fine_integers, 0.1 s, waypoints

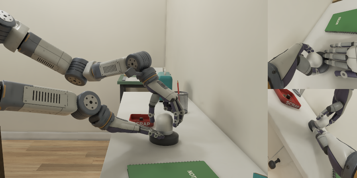R 613 248 -12, 23 11 -97, 58 78 23, 30, tips 55 104 75, 27 144 97, 4 154 102, -18 145 97, -40 123 85. L 674 363 69, 0 0 -100, -100 1 0, 68, tips 15 -5 124, 24 -88 126, 6 -89 125, -10 -40 64, -22 -40 58. Base. Camera 938 -407 318, -43 88 -17, 90 44 0
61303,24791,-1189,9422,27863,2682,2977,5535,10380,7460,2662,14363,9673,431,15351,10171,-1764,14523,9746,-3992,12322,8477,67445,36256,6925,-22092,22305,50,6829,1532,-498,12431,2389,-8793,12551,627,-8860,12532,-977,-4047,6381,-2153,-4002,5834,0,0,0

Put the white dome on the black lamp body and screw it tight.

61139,24170,-3014,9444,28140,1359,1482,5545,10374,7462,2761,13059,10860,1046,13553,11768,-1785,14463,9790,-4001,12317,8482,67804,36432,6525,-29783,10069,11,6814,1539,-509,12434,2393,-8789,12550,625,-8845,12533,-977,-4047,6581,-2062,-3885,6007,4,-8,1
